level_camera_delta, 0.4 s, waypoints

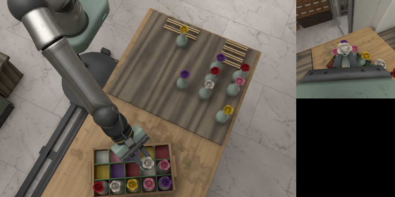R -6 907 97, 54 63 -56, -72 -1 -70, 21. Base. Camera 1946, 0 94 33, 100 0 0

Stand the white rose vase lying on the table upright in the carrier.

R502528494492490491479 B500500500
